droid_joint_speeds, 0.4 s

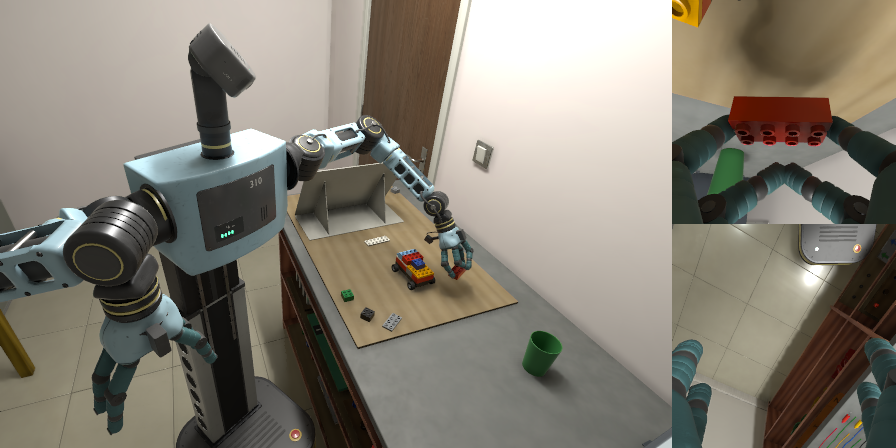R joints 154 79 -128 123 -67 105 133, 349 -320 1253, 0 0 -100, 0 100 0, 112, tips 19 -66 131, 19 66 131, -19 66 131, -19 -66 131. L joints 65 96 -99 91 -76 21 73, 447 567 973, 59 -1 -81, 3 100 1, 56, tips 19 34 130, 19 -39 131, -19 -5 125, -19 6 124. Torso joints 834. Base. Camera 717 -421 1702, -53 66 -53, 76 64 4

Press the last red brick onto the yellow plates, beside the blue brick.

[0.00, 0.00, 0.00, 0.00, 0.00, -0.01, 0.00, 0.00, 0.000, 0.000, 0.000, 0.000, 0.000, 0.000, 0.000, 0.000, 0.000, 0.000, 0.000, 0.000, 0.37, 0.44, -0.33, 0.40, 0.43, 0.33, -1.10, 0.63, 0.000, 0.000, 0.000, 0.000, 0.000, 0.000, 0.000, 0.000, 0.000, 0.000, 0.000, 0.000, 0.001, 0.000, 0.000, 0.000]
